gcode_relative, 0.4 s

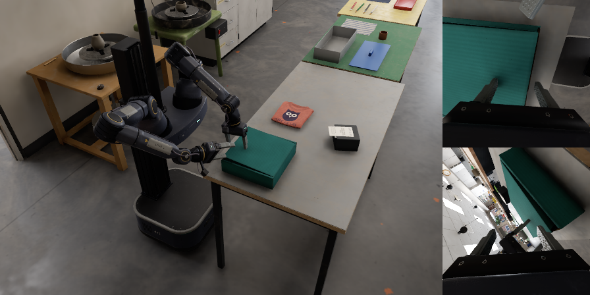R 475 -160 155, 51 81 -29, -50 1 -87, 85. L 460 -38 90, 14 0 -99, -99 -1 -14, 76. Base. Camera 1094 -1230 1221, -40 65 -65, 87 49 -4

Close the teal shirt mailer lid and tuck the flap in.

T2 G91 G1 X-0.3 Y-0.2 Z-10.9 A0.0 B3.2 C0.0 S76.0
